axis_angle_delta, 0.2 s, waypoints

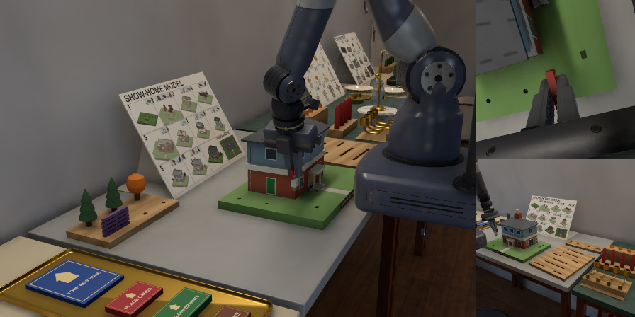R 329 42 112, 0 -31 -95, -100 3 0, 7. Base. Camera -77 1117 509, 44 -85 -30, -89 -45 -1

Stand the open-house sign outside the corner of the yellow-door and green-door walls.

position: -4.8 -2.4 -2.8; rotation: 0.78 0.44 0.44 0.9; gripper: 0.0
base: 0.0 0.1 0.0
